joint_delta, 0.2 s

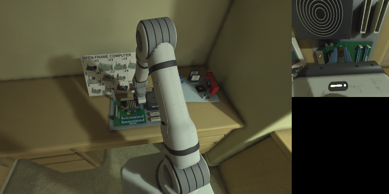R joints -9 40 117 0 23 97, 522 71 55, 0 0 -100, -100 -3 0, 19. Torso joints 514. Camera -1 136 778, 63 -12 -77, -19 -98 0

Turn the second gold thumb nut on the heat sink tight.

R500499499499503779495
